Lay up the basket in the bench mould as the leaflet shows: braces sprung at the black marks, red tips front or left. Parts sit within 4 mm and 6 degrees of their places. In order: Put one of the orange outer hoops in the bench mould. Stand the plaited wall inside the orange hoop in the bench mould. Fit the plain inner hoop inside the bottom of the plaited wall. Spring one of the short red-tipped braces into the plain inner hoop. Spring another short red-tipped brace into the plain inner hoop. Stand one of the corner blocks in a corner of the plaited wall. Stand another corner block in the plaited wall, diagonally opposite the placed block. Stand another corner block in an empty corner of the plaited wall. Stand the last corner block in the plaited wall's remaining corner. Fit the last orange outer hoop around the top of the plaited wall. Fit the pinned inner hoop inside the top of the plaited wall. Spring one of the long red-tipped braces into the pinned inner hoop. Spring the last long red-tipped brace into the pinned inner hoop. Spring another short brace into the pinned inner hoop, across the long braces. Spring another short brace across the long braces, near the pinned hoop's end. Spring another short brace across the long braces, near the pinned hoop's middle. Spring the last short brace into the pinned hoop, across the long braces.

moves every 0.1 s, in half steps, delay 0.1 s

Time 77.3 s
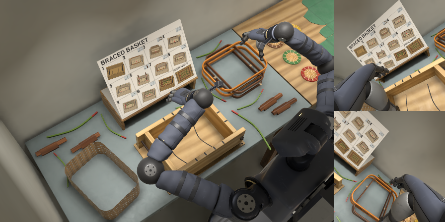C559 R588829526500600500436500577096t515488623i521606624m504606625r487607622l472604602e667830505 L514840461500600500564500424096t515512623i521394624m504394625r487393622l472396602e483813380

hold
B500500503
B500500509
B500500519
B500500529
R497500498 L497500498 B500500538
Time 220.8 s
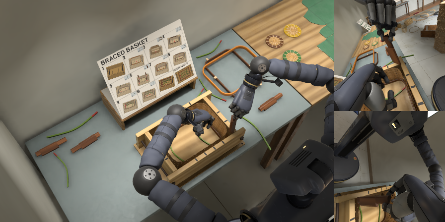C559 R565839452465594503483497402008t516530625i515562626m507545562r489543556l479538554e659805466 L534862442519597483428502431009t518470607i518436608m506457574r490460566l478461559e479802363

L425498419513488498500e452500379
L425500419513488498500e461510376
L424500418514488499500e472510373
L422500417513488501500
L424500418513486501500
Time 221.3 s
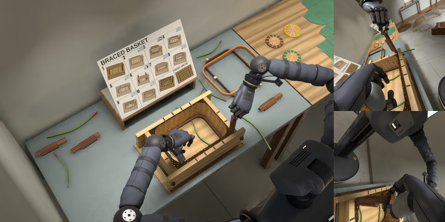C559 R565839452465594503483497402008t516530625i515562626m507545562r489543556l479538554e659805466 L514861421521598499437513423009t518470607i518436608m506457574r490460566l478461559e467802329

L424500421513486501500
L424500421513488501500
L425500419513488501500e524512388
L424502418513488501500
L427500420512488503500
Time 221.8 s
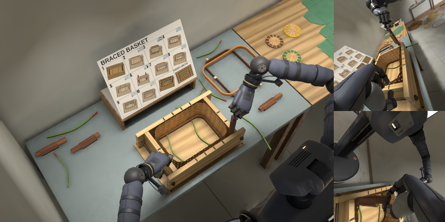C559 R565839452465594503483497402008t516530625i515562626m507545562r489543556l479538554e659805466 L493861399518597515447523418009t518470607i518436608m506457574r490460566l478461559e469808296

L429502424511488502500
L442500438511490502500
L456502452508492502500
L476500474
L491500492
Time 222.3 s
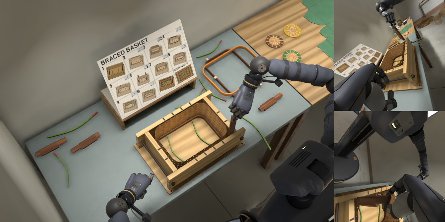C559 R565839452465594503483497402008t516530625i515562626m507545562r489543556l479538554e659805466 L476861381514595527454531416009t518470607i518436608m506457574r490460566l478461559e479810275

hold
hold
hold
R501498498502498504500
R504498498507496507500
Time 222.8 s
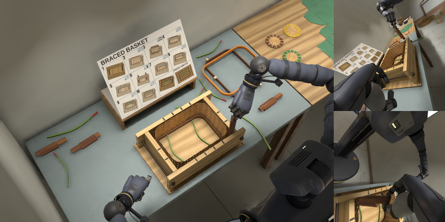C559 R565839452465594503483497402008t516530625i515562626m507545562r489543556l479538554e659805466 L475861380514595527455531416009t518470607i518436608m506457574r490460566l478461559e479810274

R503504499506496506500
R500508500
R497512501
R496512500
R496510500501500503500
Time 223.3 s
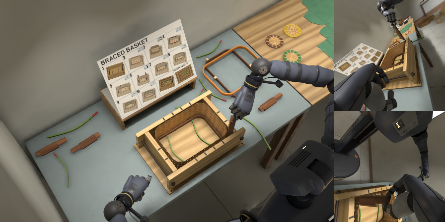C559 R565841452462592505485500401008t516530625i515562626m507545562r489543556l479538554e660806466 L475861380514595527455531416009t518470607i518436608m506457574r490460566l478461559e479810274

R497510501
R499510502
R497512501
R498510499499500497500
R503510499498500492500
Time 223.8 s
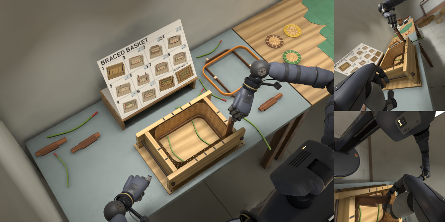C559 R564844452461592506485500401008t516530625i515562626m507545562r489543556l479538554e660807466 L475861380514595527455531416009t518470607i518436608m506457574r490460566l478461559e479810274

R504508500497500489500
R503508499499500490500
R501510498
R501510498500500500500
R503508499501500505500
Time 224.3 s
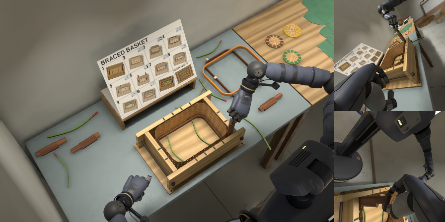C559 R565846452467594505485500401008t516530625i515562626m507545562r489543556l479538554e658807467 L475861380514595527455531416009t518470607i518436608m506457574r490460566l478461559e479810274

R500506500502500508500
R500506500
R500510500
R500510500
hold
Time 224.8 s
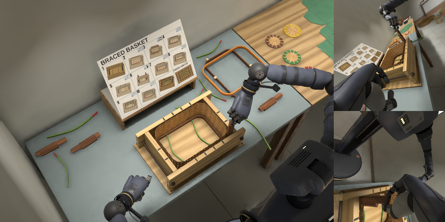C559 R565849452464593505485500401008t516530625i515562626m507545562r489543556l479538554e660809466 L475861380514595527455531416009t518470607i518436608m506457574r490460566l478461559e479810274

R500500500
hold
hold
R503532499
R503566499e508518498
R504586500
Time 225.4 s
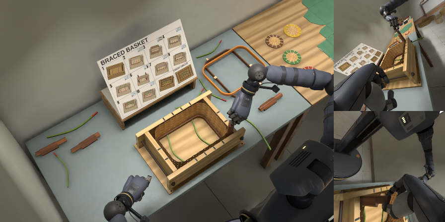C559 R565852452464593505485500401008t516530625i515562626m507545562r489543556l479538554e660810466 L475861380514595527455531416009t518470607i518436608m506457574r490460566l478461559e479810274

R504584500
R503568499
R501544498
R501524498
R500514500
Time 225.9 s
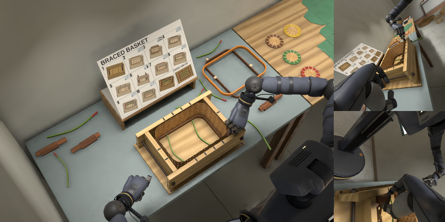C559 R565871452464593505485500401008t516530625i515562626m507545562r489543556l479538554e660817466 L475861380514595527455531416009t518470607i518436608m506457574r490460566l478461559e479810274

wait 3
Rt501509498i501491498
Rt499500500i500499500l500500501
Rt500499500i500501500l500500501
Rt500497500i500502500l501500500
Rt501497500i500504500l501500500
Rt500493499i500508499m500500502r500498502l500500501
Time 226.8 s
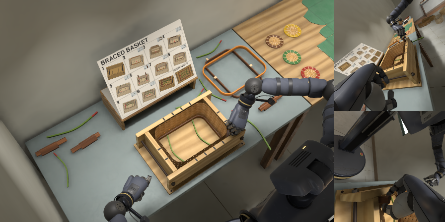C559 R565872452464593505485500401012t515528625i515564626m507545562r489544555l479538554e660818466 L475861380514595527455531416009t518470607i518436608m506457574r490460566l478461559e479810274

Rt500493499i500509499m500499507r500499503l500500503
Ri500506499m500499506r501498506
Rt500498500m499500506r500499504l501500502
Rm499500506r501497504l501500501
R500490500r500498504l501500501
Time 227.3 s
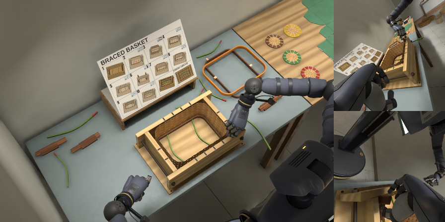C559 R565873452464593505485500401023t515521624i515573625m506544569r490541561l479538557e660818466 L475861380514595527455531416009t518470607i518436608m506457574r490460566l478461559e479810274

R500474500m500499504
R502456501l500501501e502480501
R503446499r500501501e499472502
R507446504498510496500r500501501l500501501
R518458516496526491500r500501501
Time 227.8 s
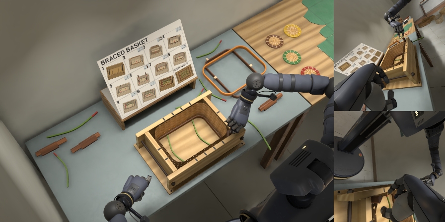C559 R566863452464593505485500401022t515521624i515573625m506543574r490540565l479539558e661814466 L475861380514595527455531416009t518470607i518436608m506457574r490460566l478461559e479810274

R532478531497540486500r500500501
R544498543495548485500l500500501
R552512548492550486500
R554518550491548485500
R553520551491548485500
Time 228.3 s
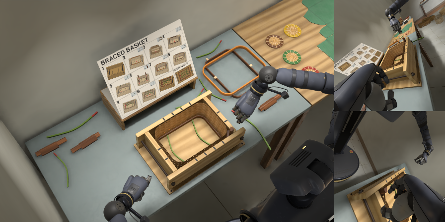C559 R577860463479597512447499415022t515521624i515573625m506543574r490540566l478539560e671811462 L475861380514595527455531416009t518470607i518436608m506457574r490460566l478461559e479810274

R553522551489550487500e543494479 L500500500
R555522552488550488500
R555520552487550490500
R555522552485550491500
R554524554485550491500
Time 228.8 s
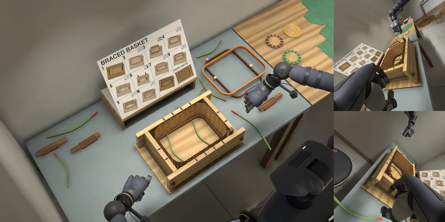C559 R592866476495600506415499448022t515521624i515573625m506543574r490540566l478539560e682811456 L475861380514595527455531416009t518470607i518436608m506457574r490460566l478461559e479811274

R554524554485548493500
R555522552484548495500
R556524551484550495500
R555524552483550497500
R556524553484550500500
